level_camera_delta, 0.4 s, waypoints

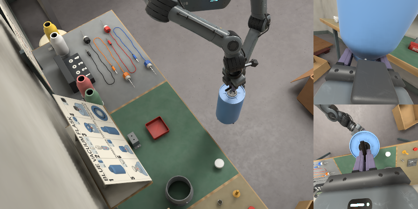R 225 1267 759, 11 99 7, 51 0 -86, 9. L 223 1592 760, -34 0 -94, -94 0 34, 67. Camera 1627, -8 88 47, 100 9 0

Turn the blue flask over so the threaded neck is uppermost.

R496504498500500500491 L500499500500500500492
